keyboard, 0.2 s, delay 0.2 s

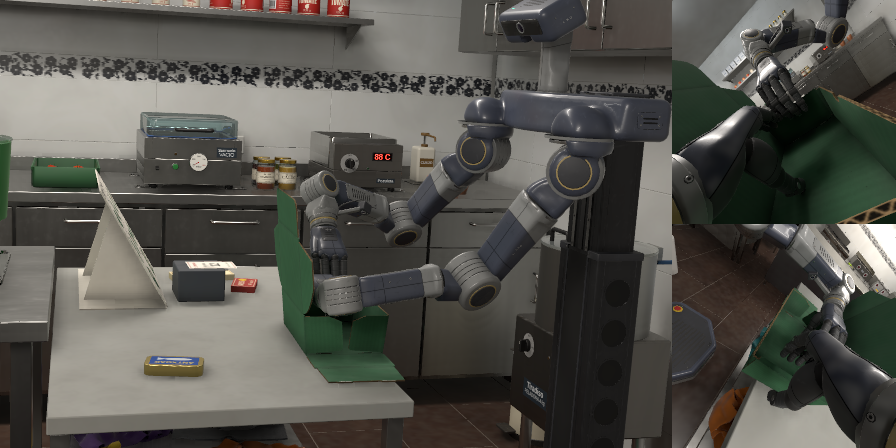R 19 468 2024, 0 100 0, 24 0 -97, 57, tips 15 11 125, 21 83 126, 4 83 126, -13 84 122, -27 84 110. L -6 496 1912, -16 79 60, 19 62 -76, 96, tips 16 6 123, 21 -111 122, 4 -106 125, -13 -107 122, -28 -104 102. Base. Camera 544, 1 16 99, 100 -5 0

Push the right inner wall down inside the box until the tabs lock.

R> a17 r4 w13 little -1 1 -1 L> thumb -1 4 1 index 0 5 2
